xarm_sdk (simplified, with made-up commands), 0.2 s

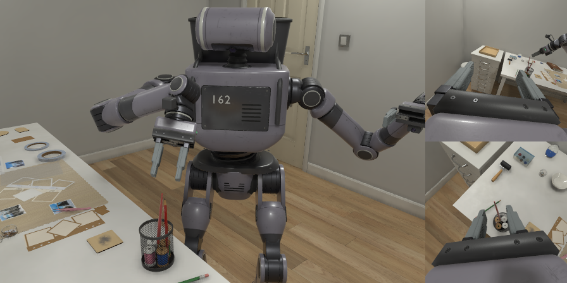R 575 -136 249, 64 -11 -76, 3 -99 16, 44. L 384 443 320, 81 -58 -7, -58 -82 3, 94. Camera 1281 35 591, -93 -9 -35, -10 100 0
right.set_servo_cartesian([575.3, -136.1, 249.4, 168.1, -38.7, 9.0])
right.set_gripper_position(398)
left.set_servo_cartesian([384.3, 443.1, 319.6, 156.7, -85.4, -12.0])
left.set_gripper_position(850)

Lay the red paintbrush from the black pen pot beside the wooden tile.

right.set_servo_cartesian([576.5, -136.8, 245.6, 168.8, -38.4, 8.9])
left.set_servo_cartesian([384.3, 443.1, 319.7, 156.9, -85.4, -12.2])
